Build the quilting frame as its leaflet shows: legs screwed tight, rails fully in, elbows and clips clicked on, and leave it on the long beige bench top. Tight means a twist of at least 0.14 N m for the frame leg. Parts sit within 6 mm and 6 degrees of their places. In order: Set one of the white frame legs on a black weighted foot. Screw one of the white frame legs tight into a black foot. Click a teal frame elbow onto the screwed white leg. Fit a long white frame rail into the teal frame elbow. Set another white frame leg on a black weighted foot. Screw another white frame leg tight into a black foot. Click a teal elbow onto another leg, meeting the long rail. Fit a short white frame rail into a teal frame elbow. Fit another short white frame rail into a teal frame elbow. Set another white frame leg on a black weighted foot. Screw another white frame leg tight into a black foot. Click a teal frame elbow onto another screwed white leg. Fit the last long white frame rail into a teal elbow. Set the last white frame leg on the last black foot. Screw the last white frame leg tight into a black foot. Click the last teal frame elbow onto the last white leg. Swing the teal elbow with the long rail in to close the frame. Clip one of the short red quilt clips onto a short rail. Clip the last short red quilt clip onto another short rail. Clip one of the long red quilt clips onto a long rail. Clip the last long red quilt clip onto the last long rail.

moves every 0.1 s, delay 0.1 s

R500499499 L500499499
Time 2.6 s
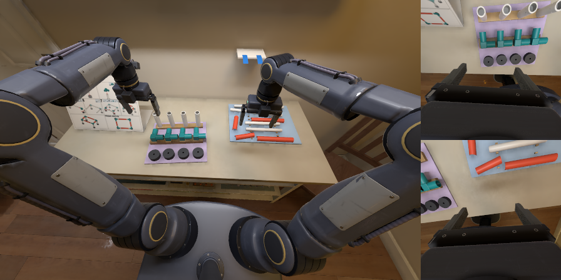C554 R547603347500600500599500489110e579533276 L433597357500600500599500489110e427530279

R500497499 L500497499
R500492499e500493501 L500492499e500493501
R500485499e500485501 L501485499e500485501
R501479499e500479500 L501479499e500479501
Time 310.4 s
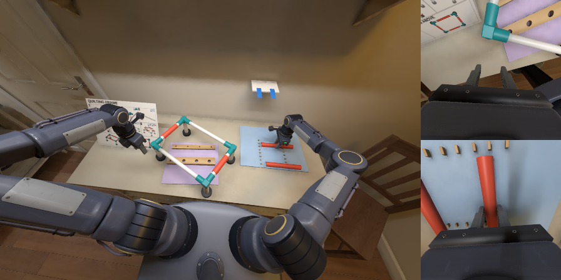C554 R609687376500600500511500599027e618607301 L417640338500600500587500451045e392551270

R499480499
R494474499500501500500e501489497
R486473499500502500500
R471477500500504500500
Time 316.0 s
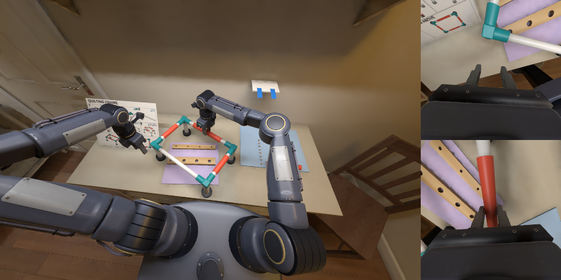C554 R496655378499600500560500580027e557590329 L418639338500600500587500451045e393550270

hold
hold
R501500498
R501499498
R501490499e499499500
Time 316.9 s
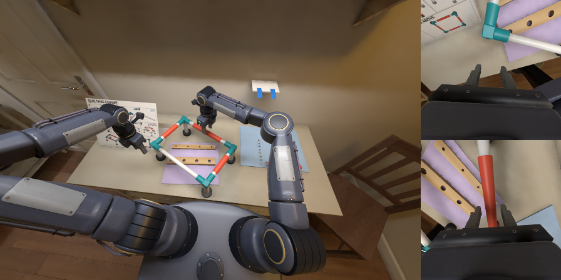C554 R498648378499600500560500580044e560587328 L418640338500600500587500451045e393551270

R548496483500494500500
R552499482499494500500e550495485
R553499481499493500500e550497482
R554500481500493500500e548496479
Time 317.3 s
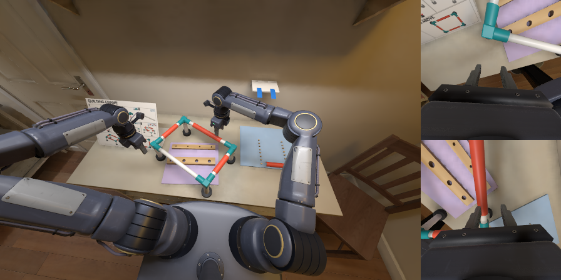C554 R516646371499600500554500584044e578582323 L418639338500600500587500451045e393551270

R553500481500494500500e544494476
R553499481499494500500e542495473
R554499481499493500500e540496471
R552500481500493500500e536495469
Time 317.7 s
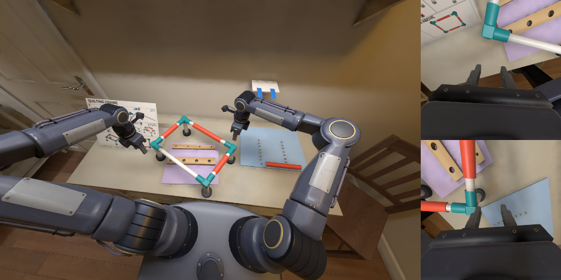C554 R539646364499600500545500589044e599580312 L417639338500600500587500451045e393551270

R552500482500494500500e534496467
R554499481500494499500e532497465
R552499482500494499500e528497465
R552500482500494500500e525497464
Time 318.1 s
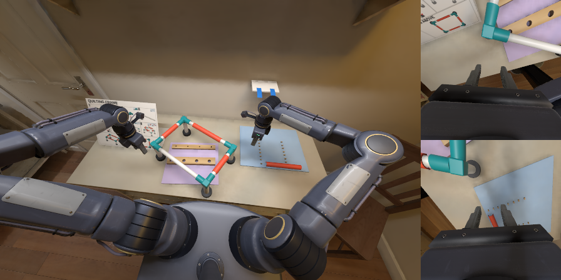C554 R561646356499600500536500593044e614578298 L417639338500600500587500451045e392551270

R552501482499493500500e523498463
R553503481499493500500e520500464
R551506482500494500500e518502465
R547516483500494500500e516508471
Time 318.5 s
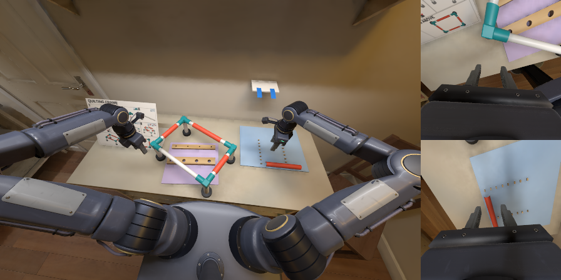C554 R584647349499600500527500596044e624577282 L417639339500600500587500451045e392551270

R542527485500493499500e514514477
R537536487500493499500e513520482
R530539489500494500500e511522487
R521535492500496500500e508519493
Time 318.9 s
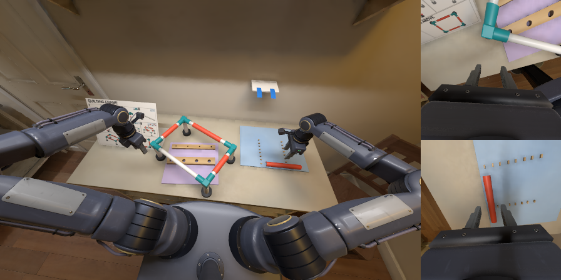C554 R602657342499600500517500599044e630583271 L417639339500600500587500451045e392551271

R513530495501497499500e505516497
R506523497e503513500
R501518498
R500509499500500500500
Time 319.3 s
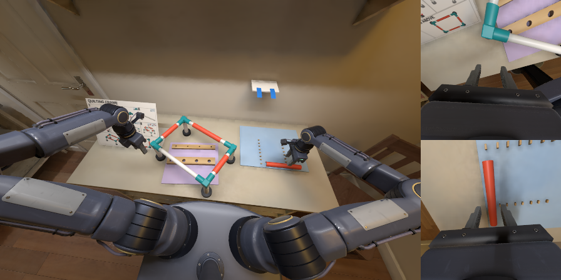C554 R609671340500600500512500599044e633590268 L417639339500600500587500451045e392551271

hold
hold
hold
hold
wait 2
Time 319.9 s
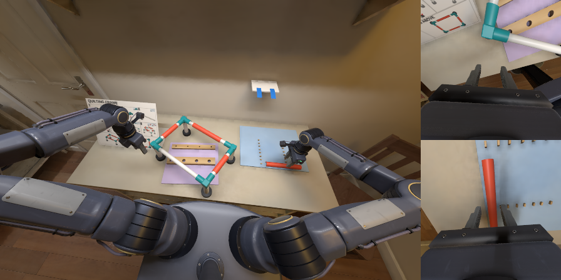C554 R609673340500600500512500599044e633592269 L417639339500600500587500451045e392551271

R499500500
R498500500
hold
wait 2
R499507499
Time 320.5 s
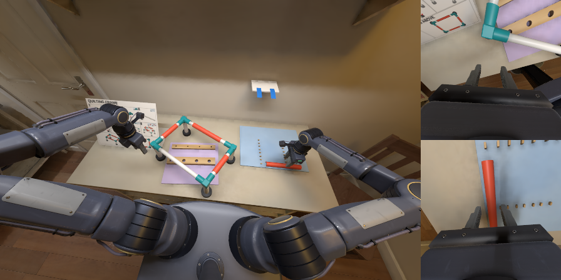C554 R608674340500600500512500599044e633592269 L417639339500600500587500451045e392551271

R499516500
R499522500500499499500
R499523499e501516505
R499521499500500500500
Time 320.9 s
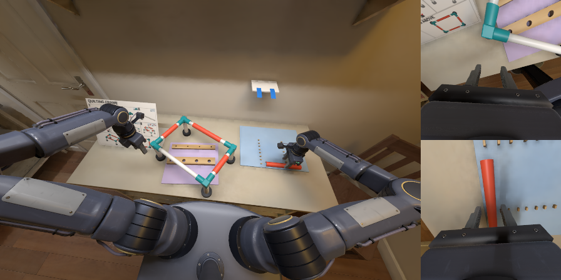C554 R608680341500600500511500599044e633595271 L417639339500600500587500451045e392551271

R500517499
R500509499
hold
hold
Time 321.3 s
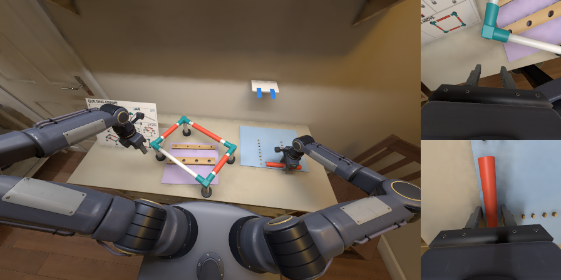C554 R608687340500600500511500599044e633600272 L417640339500600500587500451045e392551271

R500499499500500500460
R500500499500500500460
R500500500500500500460
hold
R500499499500500500465
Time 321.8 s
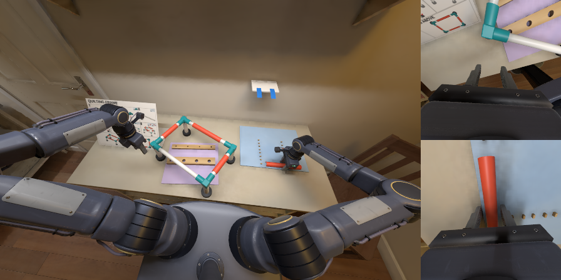C554 R608687341500600500511500599035e633600272 L417640339500600500587500451045e392551271

hold
hold
hold
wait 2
R499490499
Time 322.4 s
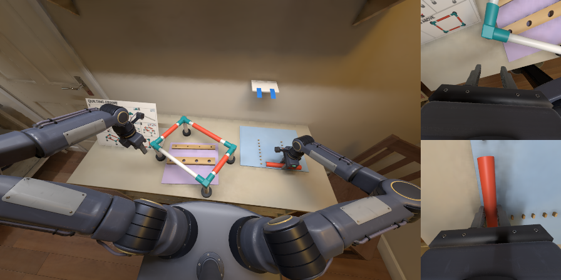C554 R608687340500600500511500599027e633600272 L417640339500600500587500451045e392551271

R499479499
R498472499e499485496
R494468499500501500500e498483497
R486462498500503500500e496478499
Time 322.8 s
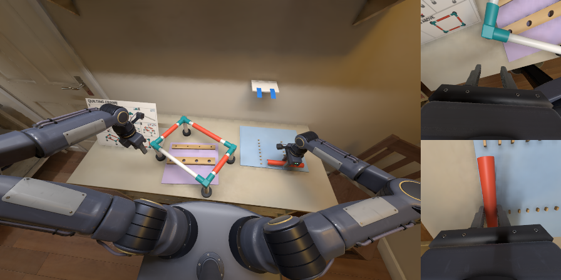C554 R607678340500600500512500599027e633595271 L417639339500600500587500451045e392551271

R480457498500504500500e494475501
R475454497500504500500e492472501
R471453497500505500500e490471503
R466457497500505500500e489475506
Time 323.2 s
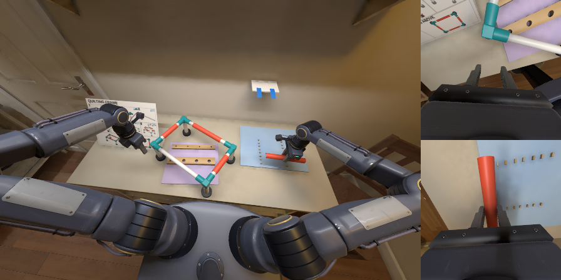C554 R599660340501600500517500598027e631584270 L417639339500600500587500451045e392551271

R461462496499505500500e488479511
R454472496499506501500e487483516
R450482496500506501500e486487521
R447491495500505500500e485492526
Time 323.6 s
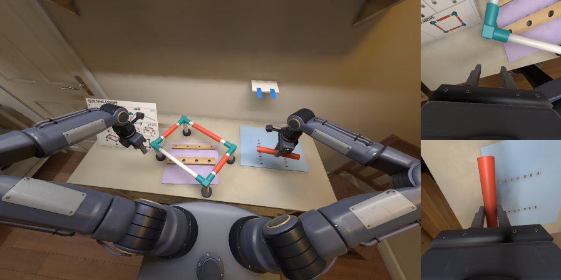C554 R580646339500600500526500597027e626574274 L417639339500600500587500451045e392551271

R446497494500505500500e483495529
R444499494500505501500e479497533
R446499495500505501500e478498533
R445499495500505501500e473499536
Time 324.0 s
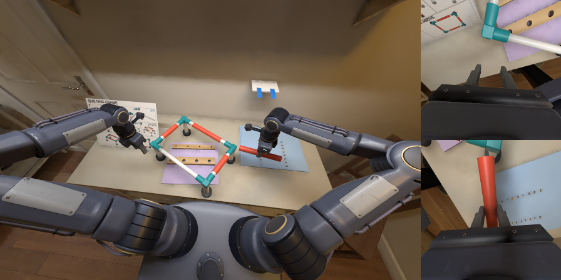C554 R557644337500600500533500594027e618571287 L417639339500600500587500451045e392551271

R445500495500505500500e470500536
R445500495500505500500e467501536
R446499495500505501500e464501534
R447499495500504501500e462501531
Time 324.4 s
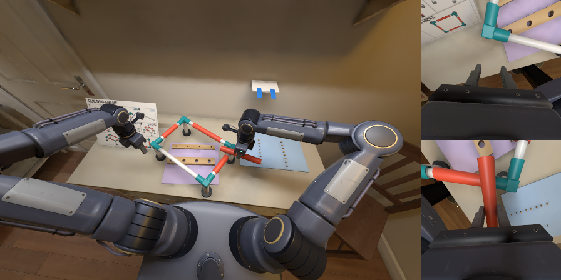C554 R533644335501600499540500592027e605571302 L417639339500600500587500451045e393551270

R445499495501504501500e459502529
R446499495501505500500e455502527
R446499495500505500500e453502524
R447500495500505501500e452503520
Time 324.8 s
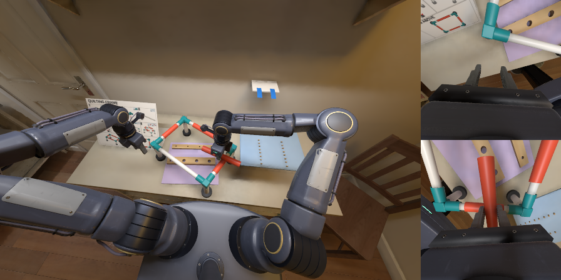C554 R510644333501600500547500589027e587572315 L417640338500600500587500451045e393551270

R447500494500505501500e451504516
R447499494500505501500e450504513
R446499495501505500500e449505510
R446499495501505500500e447506507
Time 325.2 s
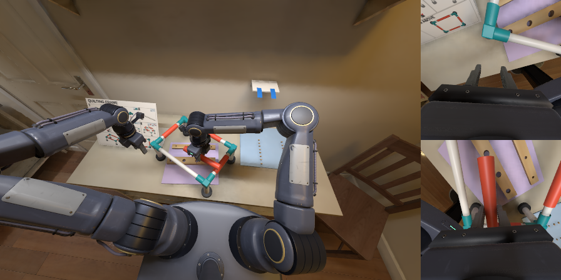C554 R486644331500600499553501585027e566573322 L417639338500600500587500451045e393551270

R448499495500504501500e450507503
R454500495500504501500e456505499
R463502496501503501500e463507498
R478507497501502501500
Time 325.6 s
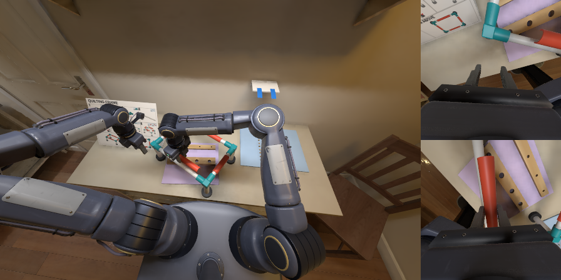C554 R465645329500600499559500581027e544575324 L418640338500600500587500451045e393551270

R492511499
R499507499
hold
hold
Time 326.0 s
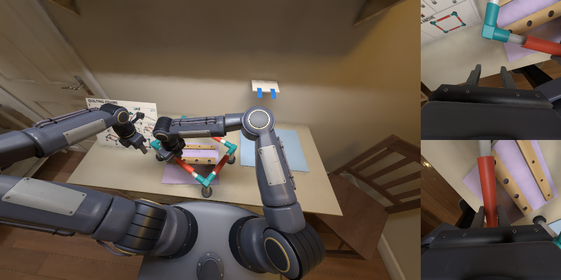C554 R460648329500600500560500580027e538578324 L418639338500600500587500451045e393550270

R501499499
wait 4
R502500499
hold
hold
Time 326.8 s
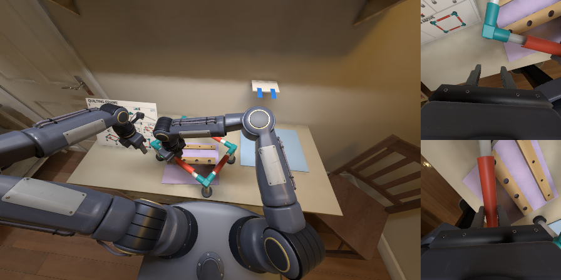C554 R461648329500600500560500580027e538578324 L418639338500600500587500451045e393550270

hold
R500503500
R499508501
R499511500
R500511499
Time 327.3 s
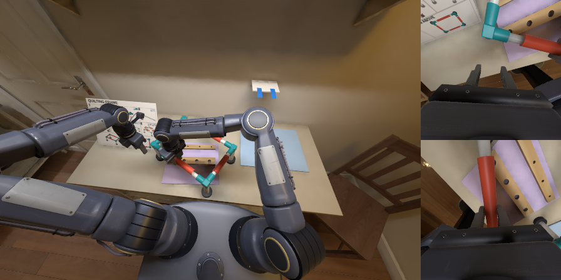C554 R460651330500600500560500580027e538579324 L418639338500600500587500451045e393550270

R501510499
R501508499
R501507499
R501505499
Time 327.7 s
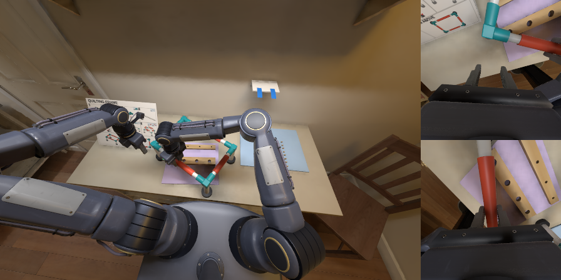C554 R460655330500600500560500580027e537581325 L418639338500600500587500451045e393550270

R501505499
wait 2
R501502499
R502500499
R502499499
R502497499
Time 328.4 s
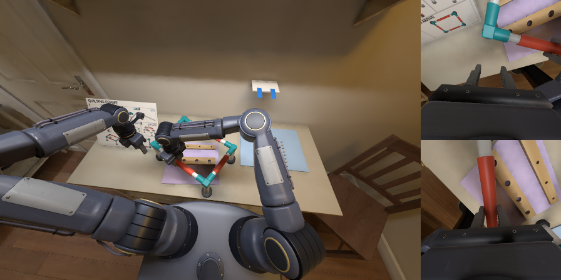C554 R460655330500600500560501580027e537581325 L418640339500600500587500451045e393551271

hold
hold
hold
R501491499
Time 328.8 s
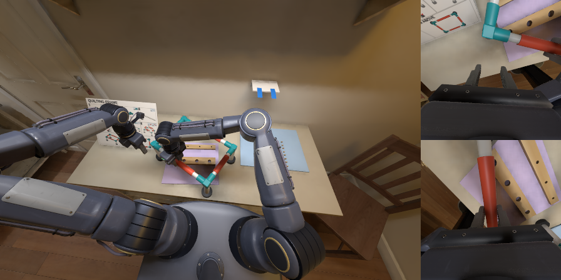C554 R460654330500600500560501580027e537580325 L418639338500600500587500451045e393550270

R501485499e502496499
R501482498e502496499
R501486499
R501491499
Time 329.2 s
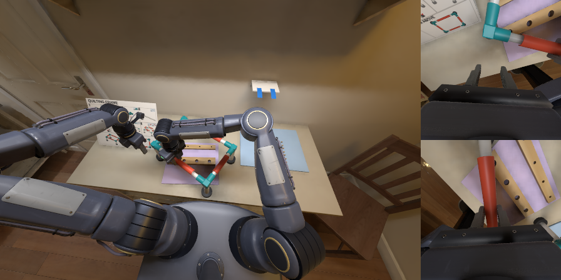C554 R460650330500600500560500580027e538579324 L418639338500600500587500451045e393550270

hold
hold
hold
hold
R501504499
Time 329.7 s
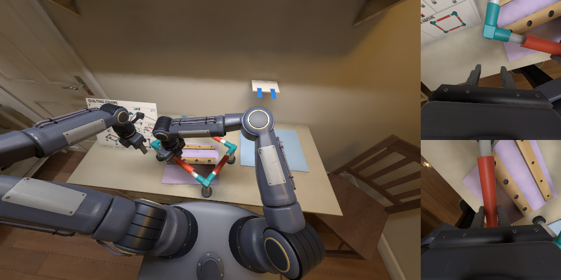C554 R460648330500600500560500580027e538578324 L418639338500600500587500451045e393551270

R501508499499500500500
R501511499
R501510499
R501509499
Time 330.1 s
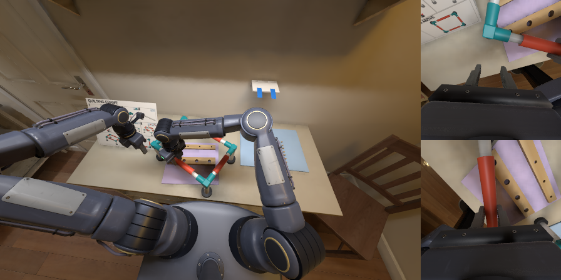C554 R460652330500600499560501580027e537580325 L418639338500600500587500451045e393551270

R501508499
R501507499
R501506499
R501507499
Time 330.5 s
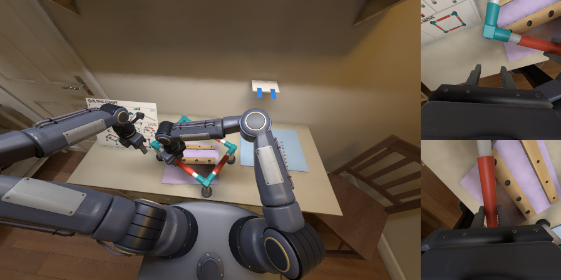C554 R460655330500600499560501580027e537581325 L418639339500600500587500451045e393551270

R501509499
hold
R502509498
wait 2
R502506498
R502503498
R502500498
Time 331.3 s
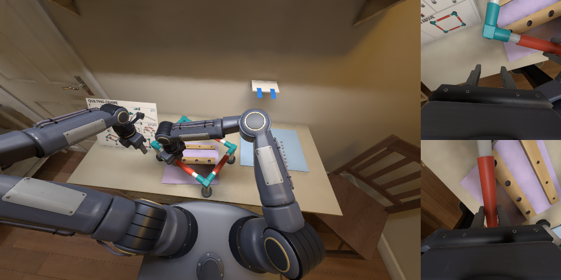C554 R460655330499600499560501580027e537581325 L418640339500600500587500451045e393551271

R502498498
R502497499
hold
hold
R501499498
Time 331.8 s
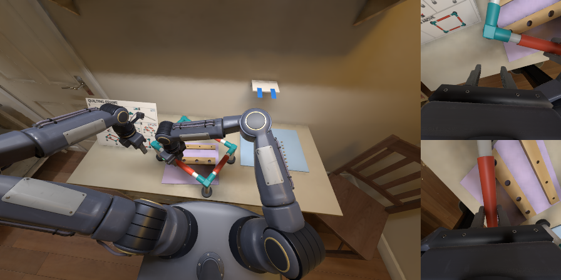C554 R460655330499600499560501580027e537580325 L418639338500600500587500451045e393550270

R501500498500500499517
hold
hold
hold
hold
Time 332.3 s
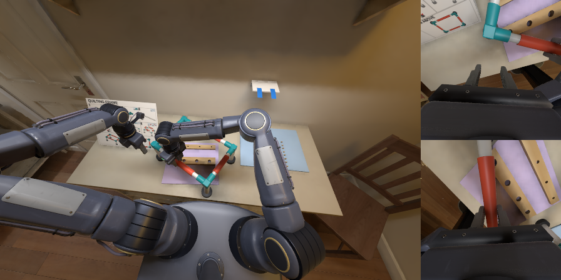C554 R460655330500600499560501580027e537580325 L418639338500600500587500451045e393550270

hold
R501498499
R501492499e502502501
R501484499e503496499
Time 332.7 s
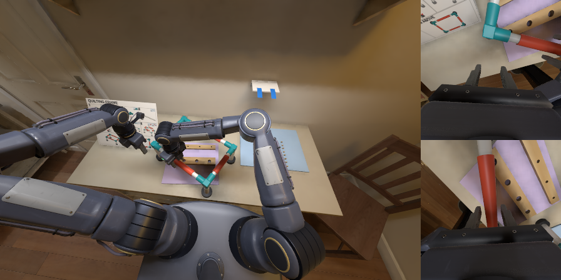C554 R460655329500600499560501580044e537580325 L418639338500600500587500451045e393550270

R504476497e505489497
R508469493
R515466487
R521466481
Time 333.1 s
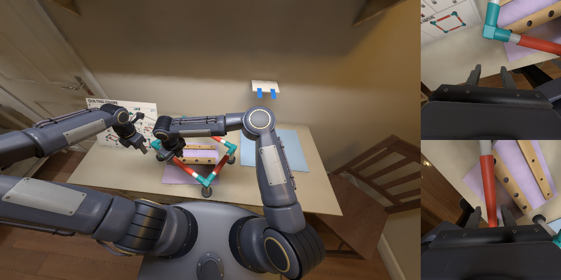C554 R462645328500600499560501580044e539576324 L418640338500600500587500451045e393551270

R524466479e524479493
R524467479e524481492
R522470480e521482491
R518475483e517485492
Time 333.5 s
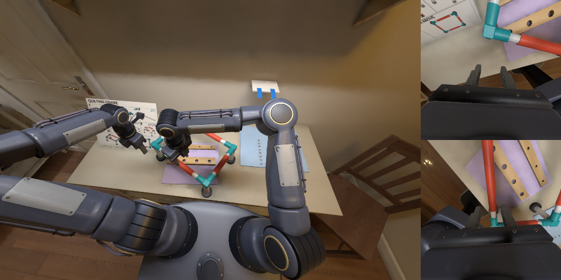C554 R471631320500600499560501580044e549566320 L418640338500600500587500451045e393551270

R514480487e513489494
R510487491
R505494495
hold
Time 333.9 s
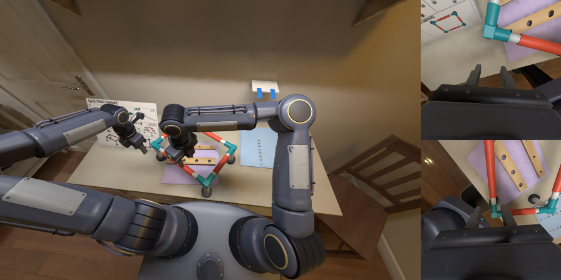C554 R477622315500600499560501580044e555561317 L418640339500600500587500451045e393551271

hold
R501500499
hold
hold
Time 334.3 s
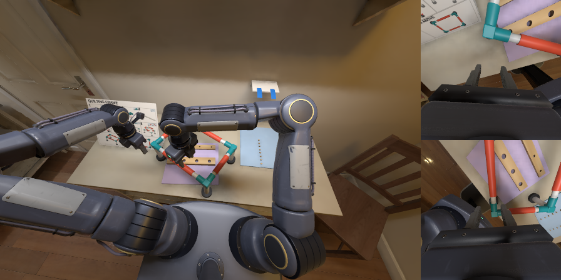C554 R477622315500600499560501580044e555561317 L418640339500600500587500451045e393551271

hold
hold
hold
hold
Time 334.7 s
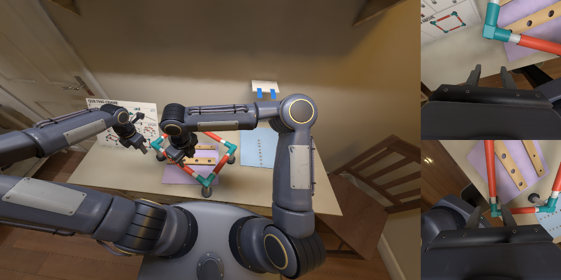C554 R477622315500600499560501580044e555561317 L418640339500600500587500451045e393551271

done
